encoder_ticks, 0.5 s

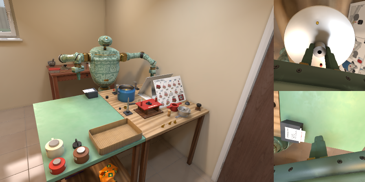R joints 108 53 -85 86 -131 128 -53, 539 -339 267, -1 0 -100, 65 -76 -1, 0. L joints 89 109 -90 106 119 -95 -65, 288 593 135, 0 1 -100, 100 -1 0, 28. Torso joints 282. Base. Camera 2074 -362 782, -85 36 -39, 36 93 6
3277,2647,1081,3024,553,3507,1450,0,3058,3291,1030,3256,3402,963,1308,28,282,0,0,2048

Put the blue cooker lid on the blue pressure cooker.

3279,2649,1082,3026,553,3509,1450,0,3079,3174,1169,3391,3525,760,1413,0,281,0,0,2048
